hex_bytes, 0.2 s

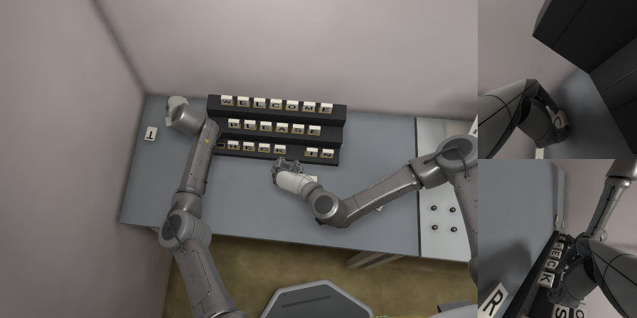R 82 1158 417, 7 56 83, -99 -5 12, 20, tips 14 25 134, 17 76 136, 7 47 73, -11 45 64. L -282 1222 606, -35 93 -6, 16 0 -99, 16, tips 15 -28 134, 17 -73 135, 7 -47 77, -11 -44 68. Base. Camera 2088, -5 94 35, 100 6 0

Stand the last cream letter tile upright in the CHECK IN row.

76C61D67B800800800CF68008008008008008008008008178017FA82A7EA81B7A28888FE8A0FD57FB86681D7F47968258017FF7DF8007FF7DF800800800
